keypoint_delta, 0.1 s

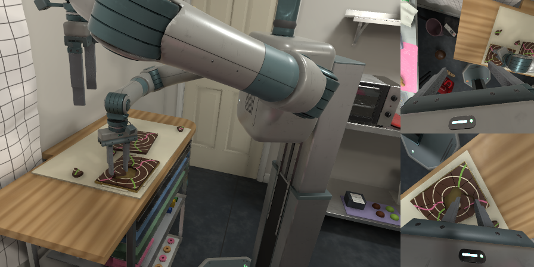R -249 583 938, 0 100 0, -81 0 -58, 44. L -265 222 707, 0 100 0, -14 0 99, 128. Base. Camera 634, 4 40 92, 100 -10 0

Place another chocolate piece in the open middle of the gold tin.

R501502501496500497504500502 L500500500 B500500500
